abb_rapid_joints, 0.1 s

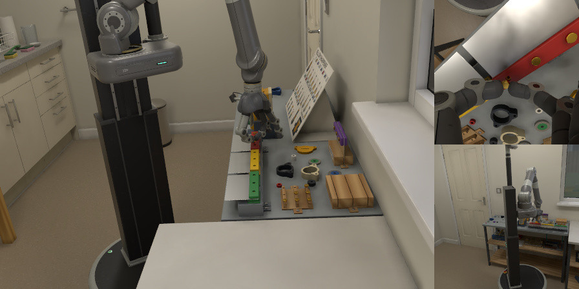R joints -62 50 -10 120 16 15 -75, 329 330 850, 3 -6 -100, -30 95 -6, 5, tips 0 -17 158, 30 112 168, 0 12 160, -30 101 173. Torso joints 897. Base. Camera 1583 -362 1457, -84 37 -39, 44 89 -10
MoveAbsJ [-62.4,50.0,-10.2,119.7,16.4,15.2,-75.1], vmax, fine, tool0;
g_MoveTo 5.4;
Set_thumb [0.0,-16.6,158.0];
Set_index [30.3,111.6,167.8];
Set_middle [0.0,12.1,159.9];
Set_ring [-30.3,100.9,173.2];
Set_torso [897.2];
Set_base [0.0,0.0,0.0];

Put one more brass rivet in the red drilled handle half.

MoveAbsJ [-56.9,48.9,-6.1,120.9,16.9,13.2,-77.6], vmax, fine, tool0;
g_MoveTo 0.0;
Set_thumb [0.0,-13.6,156.3];
Set_index [30.3,111.4,168.0];
Set_middle [0.0,7.3,157.1];
Set_ring [-30.3,100.5,173.4];
